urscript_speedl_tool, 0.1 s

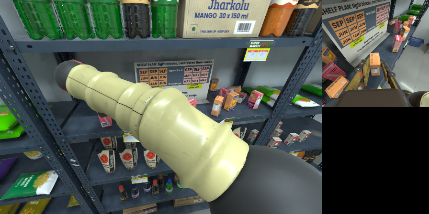R -68 279 485, 54 60 60, 75 -2 -66, 35. Base. Head -10 32. Camera 396, 0 53 85, 100 0 0

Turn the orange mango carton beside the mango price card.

speedl(in_tool([0.016, 0.005, 0.008, 0.53, -0.05, -0.44]), a=5)
rq_move(255)
set_base([0.000, 0.000, 0.00])
set_head([0.00, 0.00])
